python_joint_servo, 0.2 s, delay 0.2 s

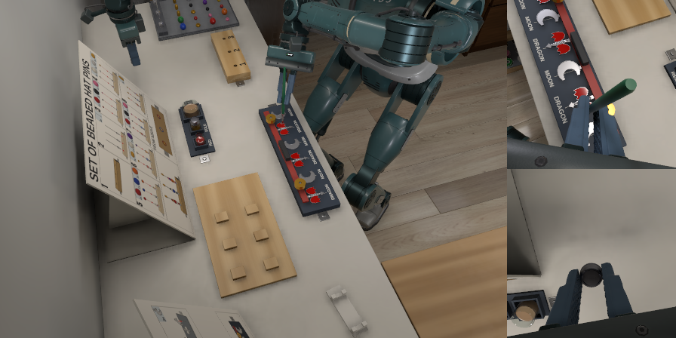R joints 110 46 -106 60 -77 95 -143, 564 -390 119, 1 0 -100, -41 -91 0, 24. L joints 114 5 -100 112 -98 98 -49, 403 2 103, 52 26 -81, 45 -89 1, 7. Torso joints 248. Base. Camera 1025 535 843, -43 -45 -78, -70 72 -3
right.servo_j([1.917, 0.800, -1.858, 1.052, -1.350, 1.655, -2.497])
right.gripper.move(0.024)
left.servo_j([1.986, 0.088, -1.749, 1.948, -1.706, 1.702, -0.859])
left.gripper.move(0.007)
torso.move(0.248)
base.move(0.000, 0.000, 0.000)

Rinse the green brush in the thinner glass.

right.gripper.move(0.017)
left.servo_j([1.985, 0.082, -1.750, 1.949, -1.707, 1.705, -0.852])
left.gripper.move(0.000)
